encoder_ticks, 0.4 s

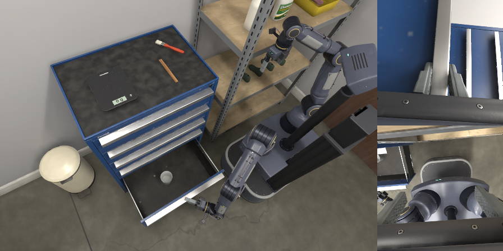R joints -50 25 12 59 -16 114 58, 306 40 997, 0 0 -100, 0 -100 0, 110. L joints 113 95 1 56 -72 -94 -78, 49 660 329, 78 63 0, -1 0 100, 24. Torso joints 219. Camera -128 889 1795, 38 -32 -87, -53 -84 8
1478,2336,2185,2718,1869,3341,2704,110,3331,3134,2057,2682,1229,981,1160,24,219

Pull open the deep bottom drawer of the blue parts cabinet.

1477,2337,2185,2717,1869,3341,2705,110,3383,3167,2028,2588,1218,957,1233,0,219
